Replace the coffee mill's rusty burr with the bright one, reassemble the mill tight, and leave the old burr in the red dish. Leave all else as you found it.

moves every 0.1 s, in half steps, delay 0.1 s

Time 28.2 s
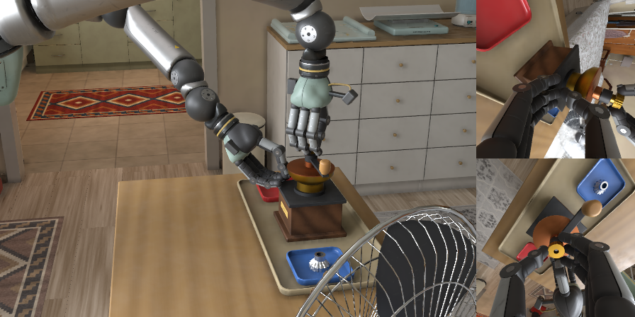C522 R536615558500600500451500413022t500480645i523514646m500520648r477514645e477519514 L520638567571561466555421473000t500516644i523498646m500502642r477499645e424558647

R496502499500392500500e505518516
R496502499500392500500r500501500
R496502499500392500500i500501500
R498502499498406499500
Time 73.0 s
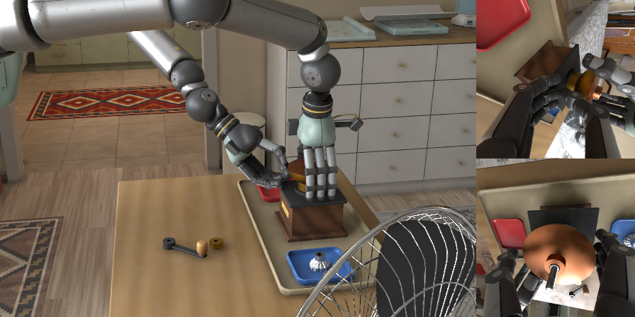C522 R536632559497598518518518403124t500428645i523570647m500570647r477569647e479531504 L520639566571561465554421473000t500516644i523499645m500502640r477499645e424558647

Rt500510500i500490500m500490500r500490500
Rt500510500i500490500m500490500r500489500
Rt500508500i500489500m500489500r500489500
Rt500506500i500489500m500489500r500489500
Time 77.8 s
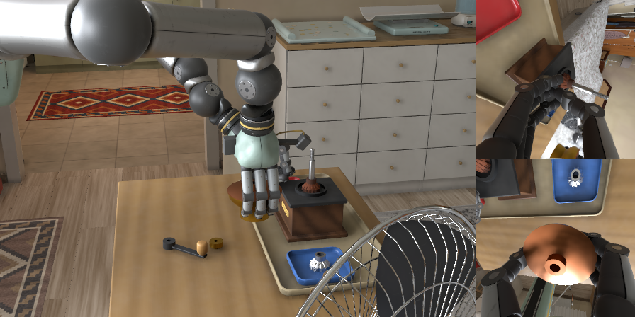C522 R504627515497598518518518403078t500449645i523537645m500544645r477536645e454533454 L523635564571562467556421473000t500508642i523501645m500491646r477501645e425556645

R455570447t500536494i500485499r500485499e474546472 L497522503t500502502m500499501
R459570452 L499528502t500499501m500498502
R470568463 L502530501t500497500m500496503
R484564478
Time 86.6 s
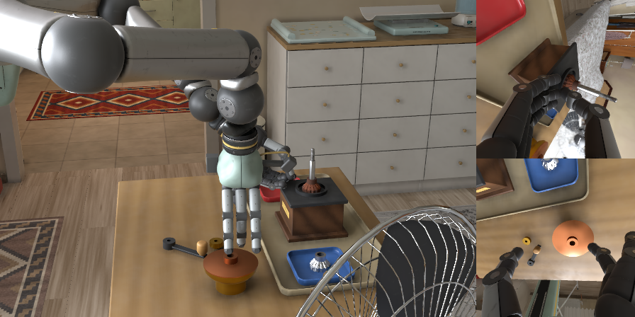C522 R499629509498599515501515401104t500437645i523602629m500559646r477603629e448541447 L522638564571562467556422473000t500516644i523499645m500502640r477498645e425558643

R539458553495534503500t500506499m500488500
R539458553494534504500t500506499m500488500 Lt500498499
R539458553492534504500t500507500m500488500e555458569
R539458553493532502500t500508500m500488500e549446573 Lm500487505
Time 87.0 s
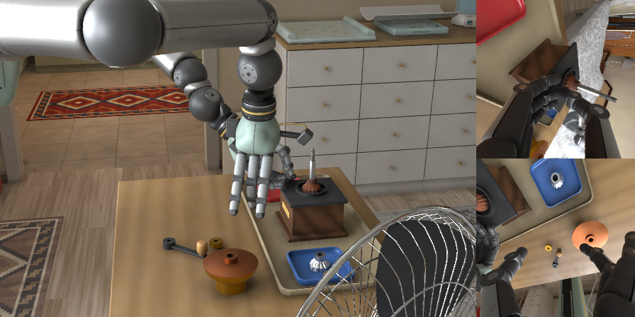C522 R508620521499599511475510404083t500444645i523602629m500546646r477603629e458535458 L522638564571562467556422473000t500516644i523499645m500502641r477498645e425558643

R541458554495534503500t500509500m500488500e544450576
R541464554495534503500t500509500m500488500e542454584
R542470556493534502500t500510500m500495500e542466590
R542476556493534502500t500509500m500495500e539478591
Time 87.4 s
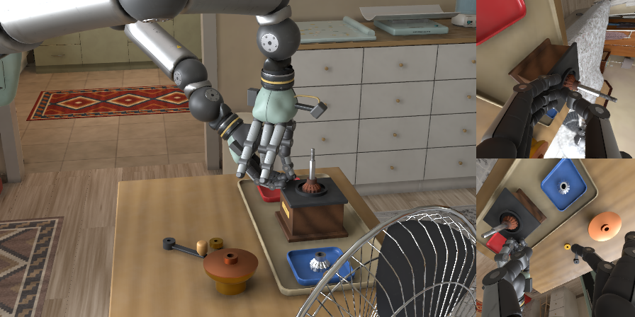C522 R517611532500600506451505413061t500453645i523602629m500532646r477603629e467523473 L522638564571562467556422473000t500516644i523499645m500502640r477498645e425558643

R544484559494534504500t500509500m500497500e538488599
R545490561494534504500t500510500e533488608
R545498561493532502500t500511500e529494615
R547502562493532502500t500505499i500499501m500490498
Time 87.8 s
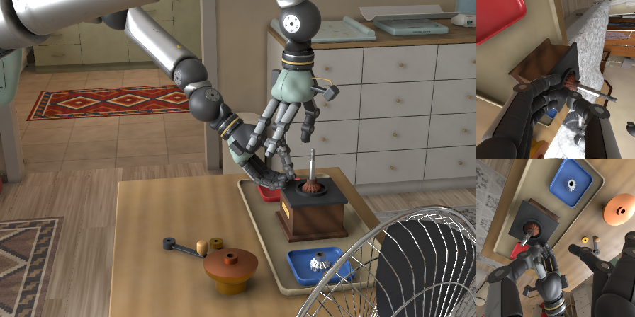C522 R527607545498600501430499428047t500463645i523602629m500529647r477603629e474518492 L522638564571562467556422473000t500516644i523499645m500502640r477498645e425558643

R542510558495532503500t500501500i500501500m500499500
R533526547496526501500t500502500
R518550527497516501500t500503500m500505501
R505568510m500503500
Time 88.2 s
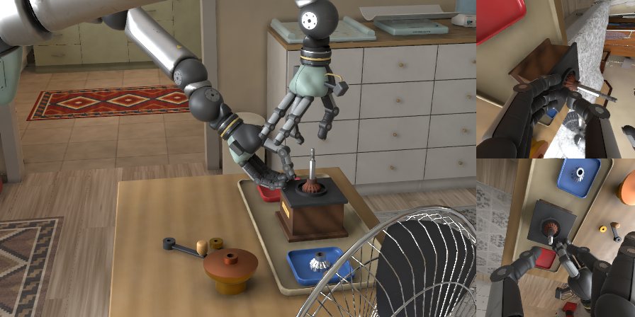C522 R535611557496600498417496445041t500468645i523603629m500526646r477602629e477520514 L522638564571562467556422474000t500516644i523499645m500502640r477498645e425558642

R500574500500502500500m500501500
R499566497
R496550499
R496532499
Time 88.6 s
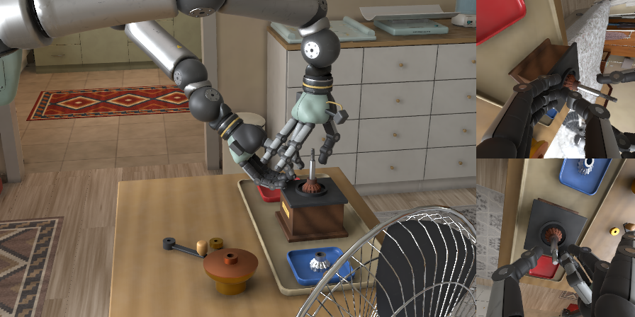C522 R536625557496600498416495446041t500470645i523601630m500528646r477602629e479529518 L523638564571562467556422473000t500516644i523499645m500502640r477498645e425558643

R496516499
hold
hold
Lt500498500
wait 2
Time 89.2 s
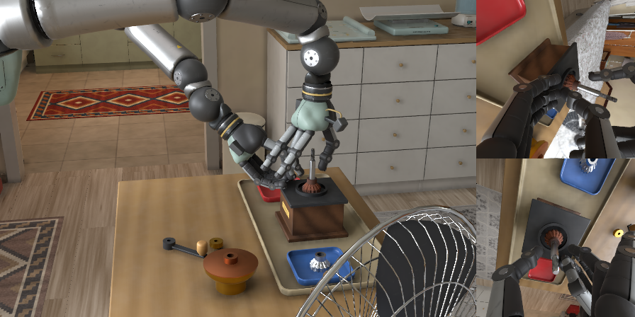C522 R536627557496600498416495446040t500470645i523601630m500528646r477602629e480531518 L523638564571562467556422473000t500516644i523499645m500502640r477498645e425558643

R497516497500502500500 Lt500498499
R497526497m500499500
R497532497498502499500t500506499i500500499m500491498r500499501
R496530499t500501500i500501499m500499500r500500499
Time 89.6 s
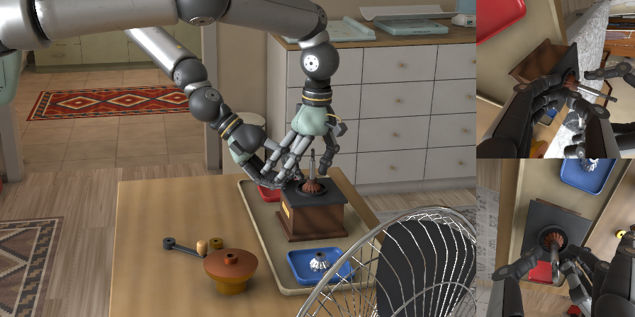C522 R536631557496600498415495447040t500470645i523601630m500527646r477602629e480533518 L523638564571562467556422473000t500516644i523499645m500502640r477498645e425558643

R496518499t500504499m500495499r500499500
Rt500500501m500503501r500501499
Ri500504496m500502501r500504496
Rt500500501i500503497m500500501r500504497
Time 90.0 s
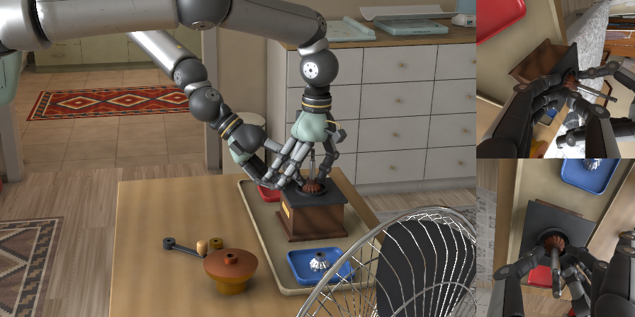C522 R536633557496600497415496447034t500473645i523600632m500524646r477599632e480535519 L523638564571562467556422473000t500516644i523499645m500502640r477498645e425558643

R496504499t500504500m500496500
Rt500505500m500495500
Rt500502500m500499500
Rt500509497i500501499m500488496r500498501
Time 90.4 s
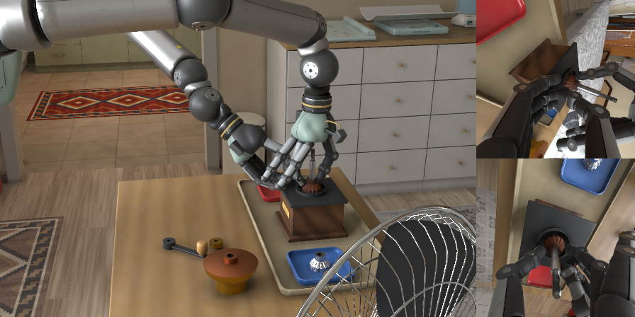C522 R536633557497600497415496447028t500476645i523600632m500522646r477602629e480535519 L523638564571562467556422473000t500516644i523499645m500502640r477498645e425558643

Rt500502500i500503497m500499500r500500499
Rt500505498i500502498m500493498r500499500
Rt500511497i500499500m500486495r500497503
Rt500499501i500503498m500503502r500500501
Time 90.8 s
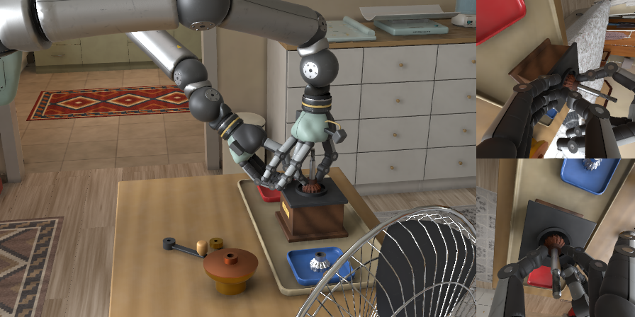C522 R536633557497600497415496447019t500480644i523599633m500516645r477601630e480535519 L523638564571562467556422473000t500516644i523499645m500502640r477498645e425558643

Ri500503498m500506502r500501499
Ri500503498m500507502r500502498
Rt500498501i500504496m500504501
Rt500499500i500503497m500501500r500504496
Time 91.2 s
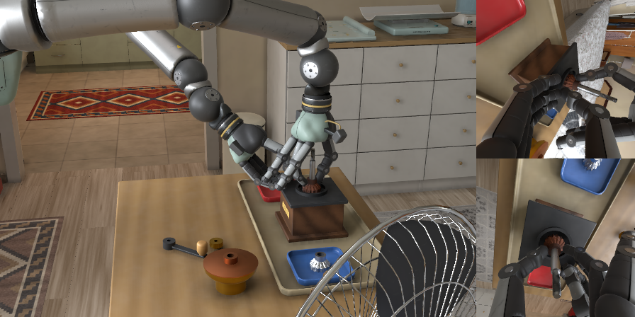C522 R536633557497600497415496447024t500479645i523600632m500520646r477599632e480535519 L523638564571562467556422473000t500516644i523499645m500502640r477498645e425558643

Ri500504496r500504496
Ri500503498
hold
Ri500503497
R495504496
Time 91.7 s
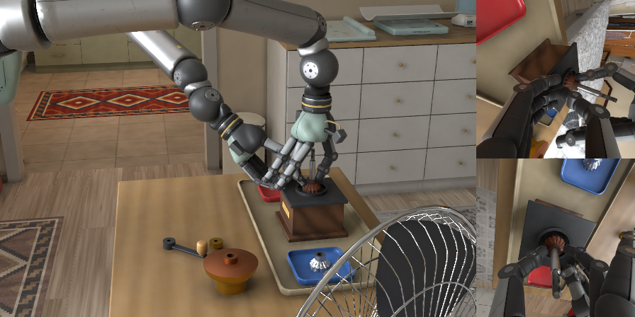C522 R536633557496600497415496447025t500478645i523601631m500520646r477599632e480535519 L523638564571562467556422473000t500516644i523499645m500502640r477498645e425558643

hold
R496504499r500504496
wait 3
Rr500504496
hold
Rt500503500m500497500
Rt500505500m500495500
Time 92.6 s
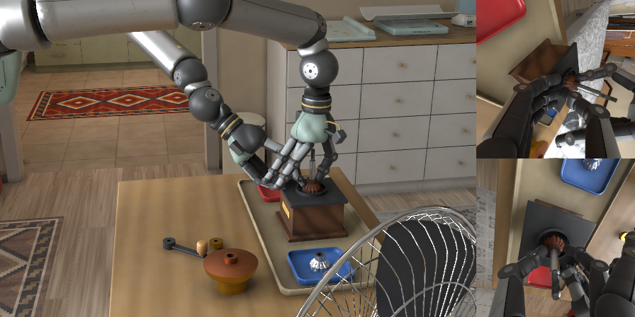C522 R536634557496600497415496447025t500478645i523603629m500520646r477598633e480535519 L523638564571562467556422473000t500516644i523499645m500502640r477498645e425558643

hold
Rt500499500m500495500
Rt500499500m500495500
Rm500495500
Rt500512496i500498502m500487494r500503497
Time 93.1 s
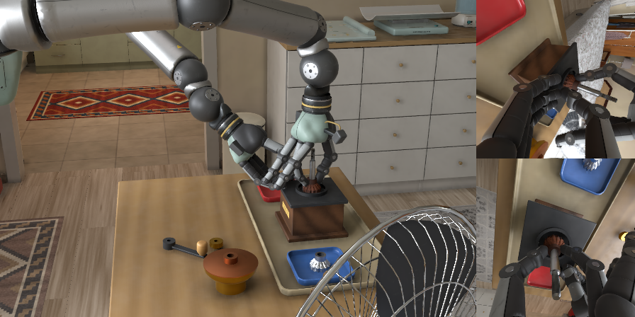C522 R536634557496600497415496447018t500479645i523603629m500514647r477598633e480535519 L523638564571562467556422473000t500516644i523499645m500502640r477498645e425558643

Rt500524490i500494505m500472484r500501500
Rt500533483m500460472r500497502
Ri500494505r500495504
R496498499i500494505m500460472r500494505
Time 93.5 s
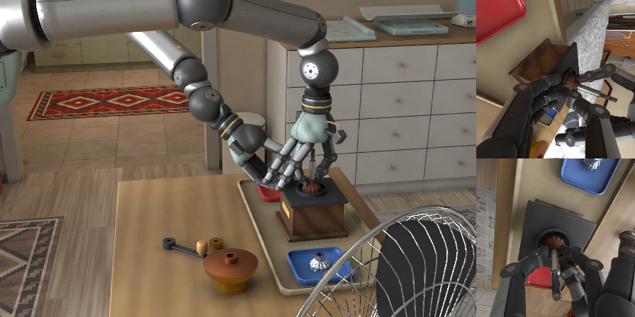C522 R536634557497600497415496447013t500482645i523598633m500513646r477596635e480535519 L523638564571562467556422473000t500516644i523499645m500502640r477498645e425558643

R494492498i500493505r500493505
R494484498i500493505r500495503
R496478499i500493504r500497502
R496480499i500493504r500496502
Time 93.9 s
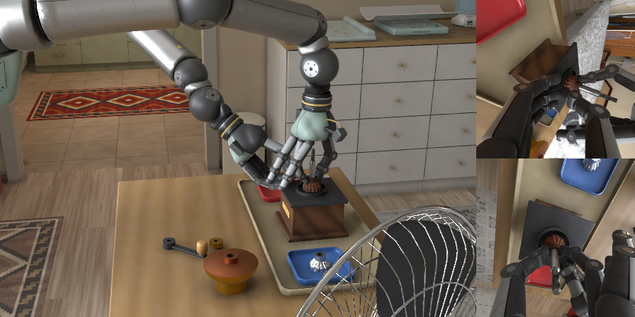C522 R536632557496600497415495447013t500482645i523590639m500513646r477589640e480534518 L523638564571562467556422473000t500516644i523499645m500502640r477498645e425558643

R494482498i500494504r500495503
R494488498i500493504
Ri500495502r500496502
Ri500498501
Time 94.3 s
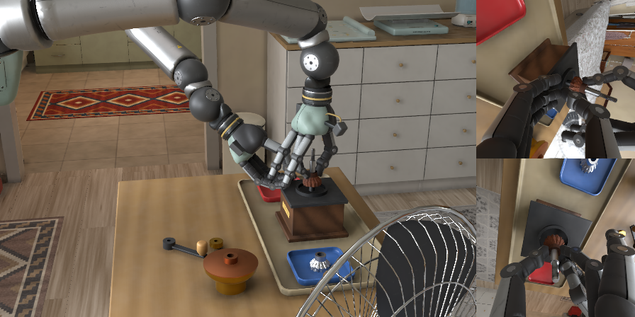C522 R536630557496600497415496447013t500482645i523582644m500512646r477585642e480532518 L523638564571562467556422473000t500516644i523499645m500502640r477498645e425558643

Ri500498500r500497501
Ri500497501r500497501
Lm500486506
Rr500497501
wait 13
R494484498t500532482m500457469
R494470498t500534480m500456466
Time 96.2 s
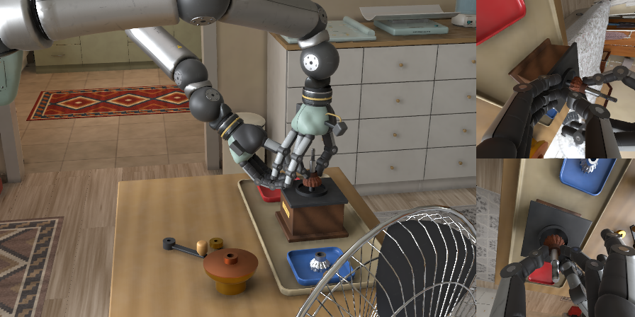C522 R536630557496600497415495447013t500482645i523578645m500512646r477578645e480532518 L523638564571562467556422473000t500516644i523499645m500502640r477498645e425558643

R494456498m500455465
R494448500 L502520501
R494444500 L502510501
R494440500 L499498502
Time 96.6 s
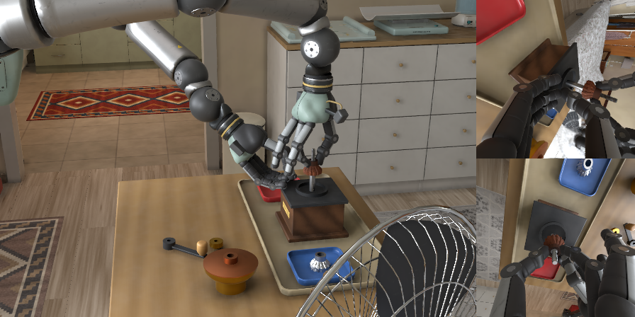C522 R536622557496600497415496447013t500482645i523578645m500512646r477578645e479528517 L523638564571562467556422473000t500516644i523499645m500502640r477498645e425558643

R494440500 L486488504
R491442503 L466484508t500485493i500506497m500497501r500506497
R483446520500504500500e493480540 L432484513t500473486i500512494m500510496r500512494e495490528
R471456543500508500500e492484554 L403490518499500497500t500469480i500516491m500517492r500516492e489490539
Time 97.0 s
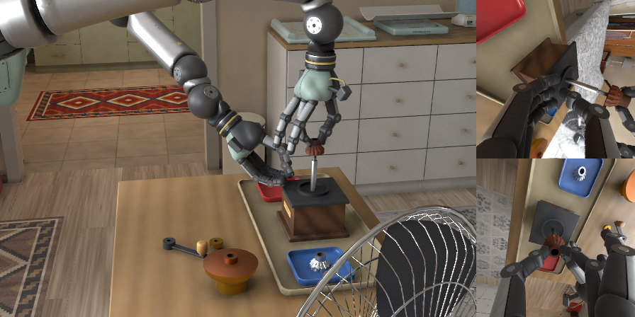C522 R537610557496600497415495447013t500482644i523578645m500513646r477578645e478521516 L521636564571562467556422473004t500513643i523499646m500492645r477499645e425556646

R463482568500512500500e498506569 L394498519t500479487i500510495m500514494r500510495
R461516586499518502500e499522580 L394502519t500515506i500488506m500494502r500488506
R465542585499518502500e499532580 L401504519t500516508m500498501
R468554576500518500500e501544572 L401504517t500514508m500499501
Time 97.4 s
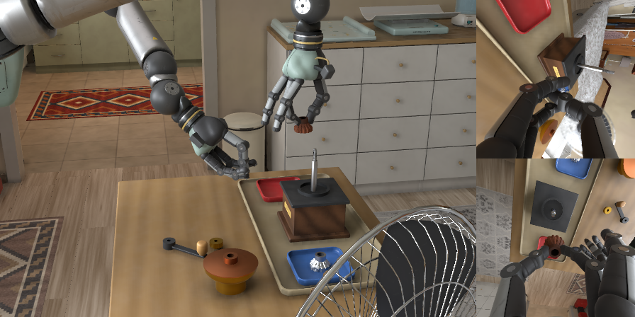C522 R531605571496600498411496455013t500483644i523578645m500513646r477578645e476517525 L499634568572561467556421474000t500499637i523510640m500489646r477510640e421553659

R471568562500520500500 L404502514
R472582552500520500500 L414500511t500501502m500502501
R471592547500518500500 L435502510t500498500m500503500
R473592548500518500500 L460502507t500497500m500504500
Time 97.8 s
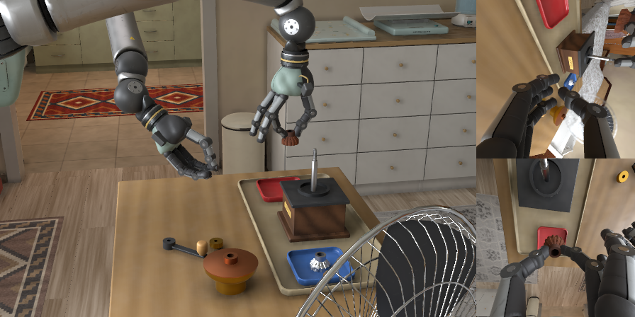C522 R526620586495600498405495469013t500483644i523578645m500513646r477578645e476526536 L479634572572561467556421474007t500513645i523497647m500488647r477496646e416552667

R475586544500516500500 L482502504t500496500m500505499
R477576537500514500500
R481554525501512498500 Lt500496500m500503500
R485532514501508498500 L496500499t500489494i500506497m500506497r500506497
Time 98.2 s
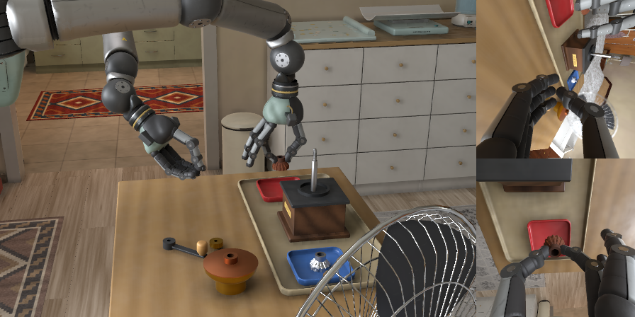C522 R522639596495600498402494480012t500483644i523578645m500513646r477578645e475540546 L474635573572562467556421474000t500510645i523496647m500493647r477496646e415553669

R488514504 Lt500477486i500513494m500514494r500513494
Lt500474482i500514492m500516491r500515492
Lt500483489i500507496m500513493r500507496
Lt500492495i500498501m500511495r500498501
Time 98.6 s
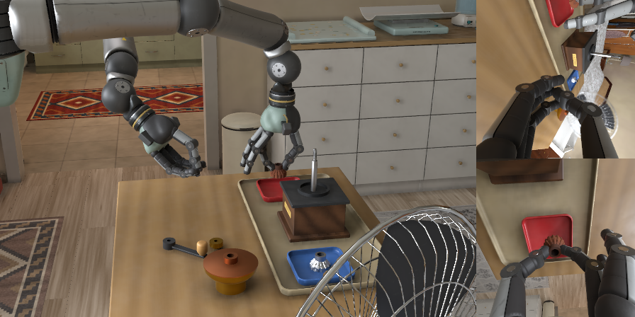C522 R522643598495600499401495484012t500483644i523578645m500513646r477578645e474543549 L474634572572562467556421474000t500502641i523506642m500491647r477506642e415553669

Lt500499499i500493504m500508497r500492504
Lt500506502i500490505m500505499r500490505
R491506495 Lt500507502i500492504m500503499r500492504
R492516493
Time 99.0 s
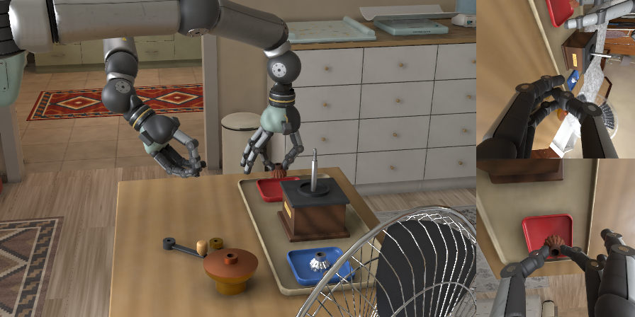C522 R522643598495600499401495484012t500483644i523578645m500513646r477578645e474543549 L474635572572562467556421474000t500504642i523503644m500491647r477503643e415553669

R490530492 Lm500502499
R492540491 Lt500489495i500505498m500508497r500505498
R492540491 Lt500477486i500512494m500515493r500512494
R491528495 Lt500471480i500516491m500519491r500516491
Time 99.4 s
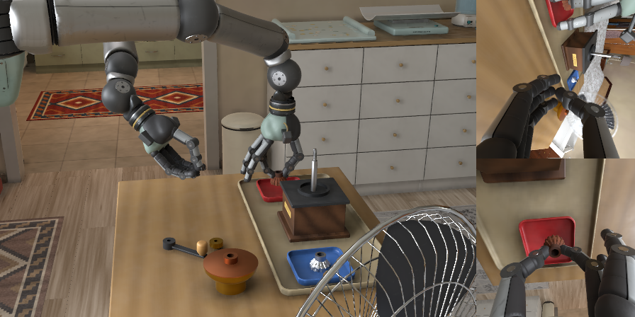C522 R522649598495600499401495484012t500483644i523578645m500513646r477578645e473547550 L474635572572562467556421474000t500507643i523499646m500493646r477499645e415553669

R489518494t500518493m500473486 Lt500480486i500509495m500516492r500509495
R489508494t500499500m500499500 Lt500489492i500500499m500514494r500500501
Rm500500501 Lt500499498i500493504m500512495r500493504
Rm500500499 Lt500505502i500491505m500509497r500491505
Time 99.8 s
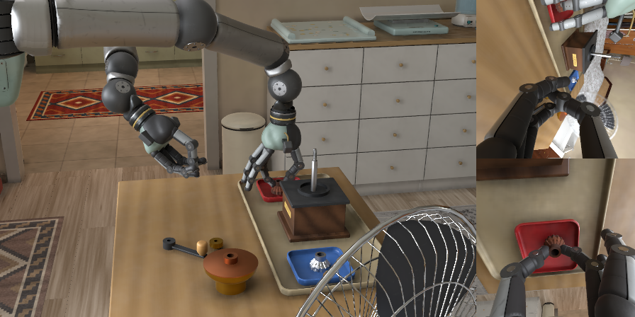C522 R522653598495600499401495484014t500482644i523578645m500514646r477578645e472550551 L474635572572562467556421474000t500497637i523511639m500489648r477511639e415553669

Rt500500499m500500499 Lt500510504i500490506m500505499r500490505
Lt500510505i500490504m500504499r500490504
Rt500496499i500502499m500504499r500502499 Li500493503m500502500r500493503
Rt500490500i500512494m500511499r500512494 Lt500501500i500497501m500503499r500497501
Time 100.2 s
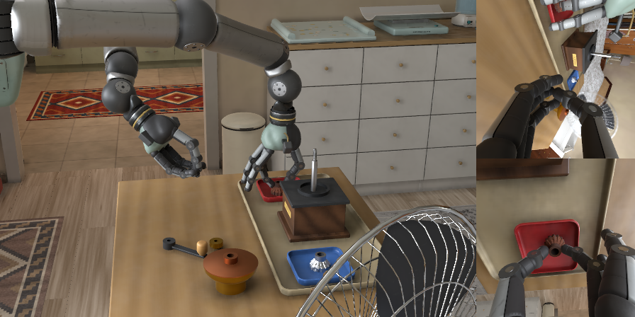C522 R522654598495600499401495484018t500480644i523578645m500516647r477578645e472550551 L474635572572562467556421474000t500506642i523500645m500491648r477500645e415553669

Rt500488501i500514492m500512500r500517491 Lt500486493i500506497m500509496r500506497
Rt500493501i500514492m500508501r500516490 Lt500474485i500513493m500516492r500513493
Rt500498501i500513491r500512491 Lt500472482i500515492m500518491r500515492
Ri500511492r500508494 Lt500482488i500507496m500516493r500507496
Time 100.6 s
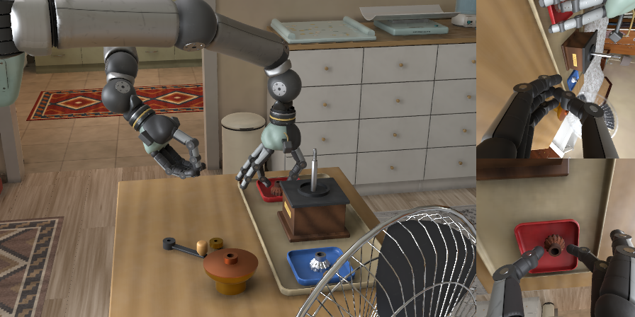C522 R522653598495600499401495484038t500471645i523591638m500526646r477594636e472550551 L474635572572562467556421474000t500503641i523503643m500492647r477503643e415553669

Rt500501500i500508494r500509492 Lt500491494i500498501m500514494r500498501
Rr500507494 Lt500500499i500493504m500511496r500493504
Rr500503497 Lt500506502i500490506m500507498r500490506
Ri500501499 Lt500510504i500490505m500504499r500490505
